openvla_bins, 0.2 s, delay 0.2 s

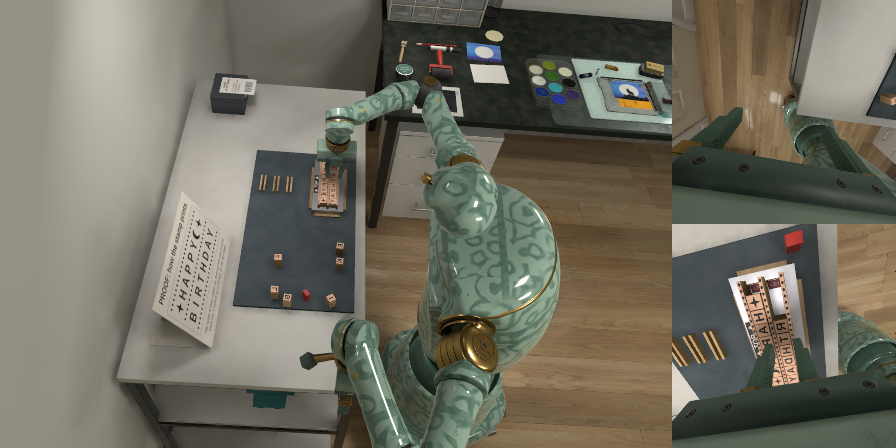R -5 -149 1679, -7 59 80, 100 4 6, 27. L 20 333 1192, -7 59 81, 11 -80 59, 110. Base. Camera 2165, 7 -59 -80

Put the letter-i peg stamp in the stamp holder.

127 164 102 130 119 116 62 128 128 128 128 128 128 255 128 128 128
